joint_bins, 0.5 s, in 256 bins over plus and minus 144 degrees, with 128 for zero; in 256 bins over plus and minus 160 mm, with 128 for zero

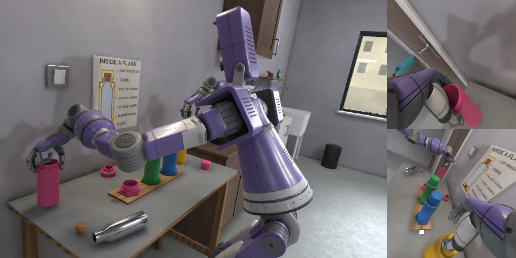R joints 94 73 -50 114 103 -75 -18, 446 -240 296, 0 0 -100, 54 84 0, 47, tips 15 16 124, 24 78 125, 6 78 125, -10 41 66. L joints 79 51 -42 77 28 -90 72, 594 465 156, 0 0 -100, -47 -88 0, 65, tips 15 -5 125, 24 -85 125, 6 -85 125, -10 -40 61. Torso joints 433. Base. Camera -240 931 571, 47 -85 -24, -85 -51 13

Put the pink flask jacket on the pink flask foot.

128 128 128 128 128 128 128 124 128 128 128 128 128 128 128 128 128 128 128 128 126 128 128 147 129 111 142 134 128 128 128 128 128 128 128 128 128 128 128 125 128 128 128 128
